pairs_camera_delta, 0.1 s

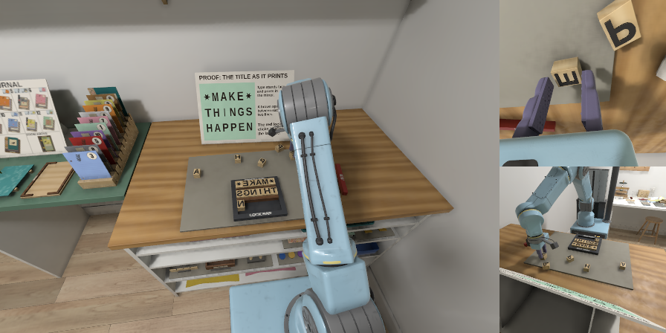R 177 -75 865, -1 69 72, -23 -71 67, 35. Camera 620, 0 -69 -72

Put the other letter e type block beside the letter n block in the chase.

position x=+0 y=+5 z=+4 rotation rx=+0.1 ry=-0.2 rz=+0.0
